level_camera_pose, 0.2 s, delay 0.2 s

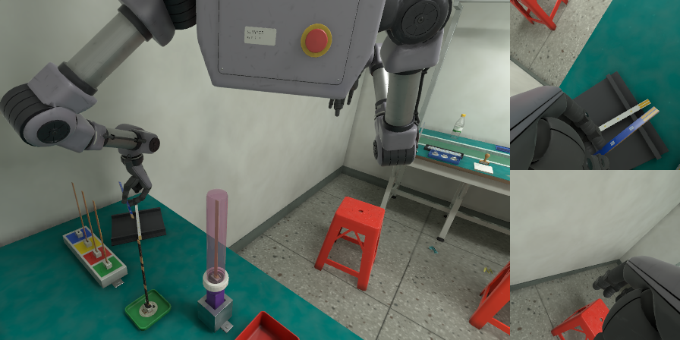R 316 228 1014, 0 100 0, 13 0 99, 96, tips 15 -12 123, 26 105 124, 5 106 125, -16 106 122, -40 102 103. L -383 527 771, -54 80 -26, -68 -59 -44, 4, tips 15 -38 124, 21 -58 125, 5 -57 125, -12 -43 55, -28 -39 51. Base. Camera 643, 3 44 90, 100 -8 0
R579557504500600500513500599096t500500500i500500500m500500500r500500500l500500500 L404632443446580474432441456004t500500500i500500500m500500500r500500500l500500500 B500500500

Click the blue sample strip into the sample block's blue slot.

L398629440436568465457430443000t502487496i499507498m500506497r500501501l500501501
